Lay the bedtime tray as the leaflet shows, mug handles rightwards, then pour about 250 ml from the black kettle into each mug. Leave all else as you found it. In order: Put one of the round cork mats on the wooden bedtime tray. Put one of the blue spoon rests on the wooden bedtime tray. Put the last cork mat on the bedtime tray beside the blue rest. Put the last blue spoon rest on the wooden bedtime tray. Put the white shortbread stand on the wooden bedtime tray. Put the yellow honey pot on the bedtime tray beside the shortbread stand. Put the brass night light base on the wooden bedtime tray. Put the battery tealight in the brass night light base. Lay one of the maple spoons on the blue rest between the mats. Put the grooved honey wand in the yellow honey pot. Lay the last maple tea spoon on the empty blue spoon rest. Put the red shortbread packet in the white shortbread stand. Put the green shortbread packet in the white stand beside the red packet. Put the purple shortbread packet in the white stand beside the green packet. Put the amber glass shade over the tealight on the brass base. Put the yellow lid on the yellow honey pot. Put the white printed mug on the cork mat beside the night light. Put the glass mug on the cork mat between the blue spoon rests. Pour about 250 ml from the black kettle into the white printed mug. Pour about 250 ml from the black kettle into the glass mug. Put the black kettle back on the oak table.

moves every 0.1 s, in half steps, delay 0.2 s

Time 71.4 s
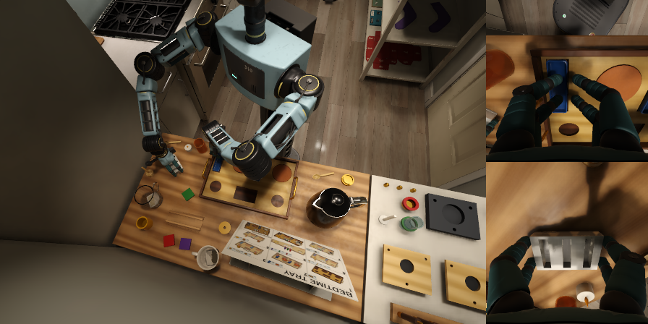C567 R387753357500600500445500583099t519442631i519558631m481557631r481442631e393660423 L452745363500600500596500473013t519515631i519486631m481486631r481514631e493650313

Rt500512502i500476502m500475502r500521502
Rt500517502i500468501m500467501r500529501
Ri500471501m500470501
Rt500517502r500529501
hold
R503490499 L502494501
R503472499 L502484501
R511450497 L502478501
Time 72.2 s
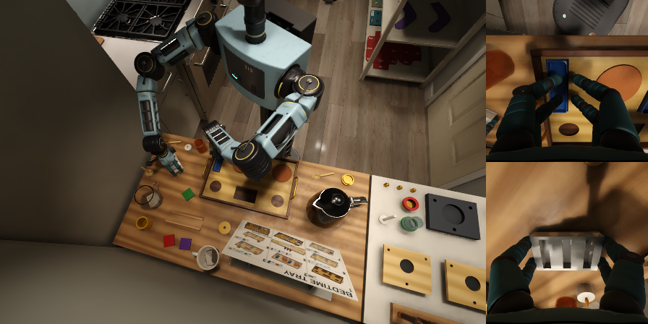C567 R387754357500600500445500583094t519445631i519555632m481555631r481445631e393660423 L452745363500600500596500473013t519515631i519486631m481486631r481514631e493650313

R524428496 L503476502
R536416494e491452504 L503482502
R544414490e493450503 L502488501
R541424490e497458498
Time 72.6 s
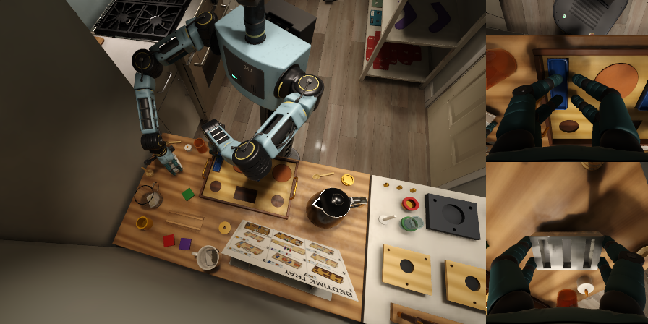C567 R389746356499600499445500583094t519445631i519555632m481555631r481445631e391654425 L452742364500600500596500473013t519515631i519486631m481486631r481514631e493648313

R536440492
R524460496
R515478498
hold
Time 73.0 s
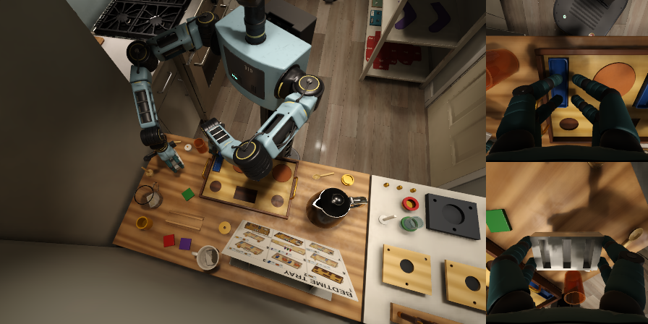C567 R395735355499600499445500583094t519445631i519555632m481555631r481445631e390649425 L451741364500600500596500473013t519515631i519486631m481486631r481514631e493648312

hold
R502496501
hold
hold
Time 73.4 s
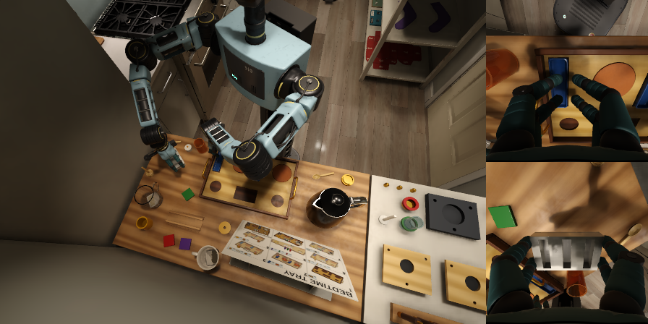C567 R396732354500600500445500583094t519445631i519555632m481555631r481445631e390648425 L451741363500600500596500473013t519515631i519486631m481486631r481514631e493648312

hold
B501500503
B505501513
B510503528
B515505542
B519507553
